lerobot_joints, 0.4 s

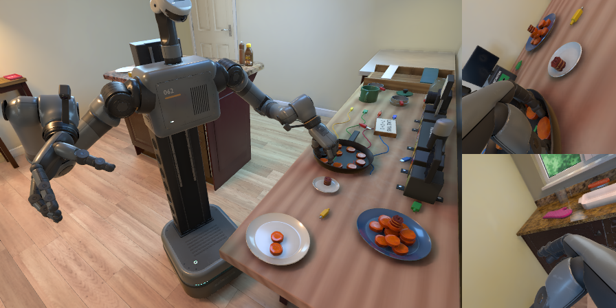R joints -11 53 48 131 -126 76 -85, 488 -390 292, 78 43 -46, 44 -89 -9, 96, tips 17 -13 122, 29 106 123, 6 107 125, -18 107 121. L joints -10 46 -2 132 20 -77 22, 483 369 23, 5 24 -97, -100 2 -4, 21, tips 16 -21 124, 26 -73 125, 6 -44 75, -13 -40 66. Torso joints 619. Camera 953 -345 576, -71 44 -54, 56 82 -7
{"right_j1.pos": -10.9, "right_j2.pos": 53.4, "right_j3.pos": 47.8, "right_j4.pos": 131.1, "right_j5.pos": -125.7, "right_j6.pos": 76.1, "right_j7.pos": -85.2, "right_grip.pos": 100, "right_thumb_x.pos": 16.8, "right_thumb_y.pos": -12.7, "right_thumb_z.pos": 121.9, "right_index_x.pos": 29.1, "right_index_y.pos": 106.0, "right_index_z.pos": 123.5, "right_middle_x.pos": 5.6, "right_middle_y.pos": 107.0, "right_middle_z.pos": 124.6, "right_ring_x.pos": -18.0, "right_ring_y.pos": 106.8, "right_ring_z.pos": 121.1, "left_j1.pos": -10.2, "left_j2.pos": 45.8, "left_j3.pos": -2.4, "left_j4.pos": 131.5, "left_j5.pos": 19.5, "left_j6.pos": -76.9, "left_j7.pos": 21.6, "left_grip.pos": 22, "left_thumb_x.pos": 16.1, "left_thumb_y.pos": -21.2, "left_thumb_z.pos": 123.8, "left_index_x.pos": 25.9, "left_index_y.pos": -72.9, "left_index_z.pos": 125.3, "left_middle_x.pos": 5.6, "left_middle_y.pos": -43.9, "left_middle_z.pos": 74.7, "left_ring_x.pos": -13.1, "left_ring_y.pos": -39.9, "left_ring_z.pos": 66.3, "t1.pos": 619.3}

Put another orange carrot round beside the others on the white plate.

{"right_j1.pos": -10.9, "right_j2.pos": 53.5, "right_j3.pos": 47.8, "right_j4.pos": 131.1, "right_j5.pos": -125.7, "right_j6.pos": 76.1, "right_j7.pos": -85.1, "right_grip.pos": 100, "right_thumb_x.pos": 16.8, "right_thumb_y.pos": -12.7, "right_thumb_z.pos": 121.9, "right_index_x.pos": 29.1, "right_index_y.pos": 105.9, "right_index_z.pos": 123.5, "right_middle_x.pos": 5.6, "right_middle_y.pos": 107.0, "right_middle_z.pos": 124.6, "right_ring_x.pos": -18.0, "right_ring_y.pos": 106.8, "right_ring_z.pos": 121.1, "left_j1.pos": -10.3, "left_j2.pos": 45.8, "left_j3.pos": -2.4, "left_j4.pos": 131.7, "left_j5.pos": 19.3, "left_j6.pos": -77.0, "left_j7.pos": 21.8, "left_grip.pos": 1, "left_thumb_x.pos": 17.5, "left_thumb_y.pos": -28.9, "left_thumb_z.pos": 122.6, "left_index_x.pos": 25.6, "left_index_y.pos": -64.1, "left_index_z.pos": 124.2, "left_middle_x.pos": 5.6, "left_middle_y.pos": -43.9, "left_middle_z.pos": 73.2, "left_ring_x.pos": -13.2, "left_ring_y.pos": -39.9, "left_ring_z.pos": 64.9, "t1.pos": 619.3}
